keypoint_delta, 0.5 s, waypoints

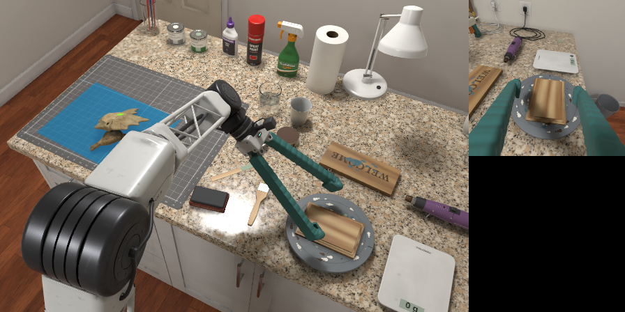R 261 932 558, 71 61 -34, -43 0 -90, 144. Camera 1951, 1 78 62, 100 -2 0

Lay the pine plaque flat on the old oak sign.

R526556479500500497497500498
